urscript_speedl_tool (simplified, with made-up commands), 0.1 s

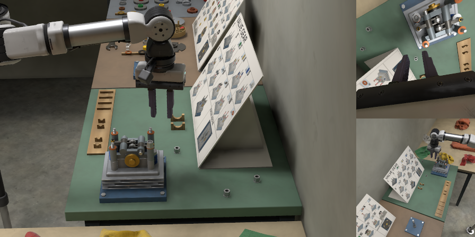R -47 710 1221, 0 100 -1, -99 0 14, 28. Base. Camera 890, -1 51 86, 100 1 0

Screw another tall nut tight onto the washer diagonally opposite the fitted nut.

speedl(in_tool([-0.135, -0.071, 0.146, -0.07, -0.01, -1.92]), a=5)
rq_move(190)
set_base([0.000, 0.000, 0.00])
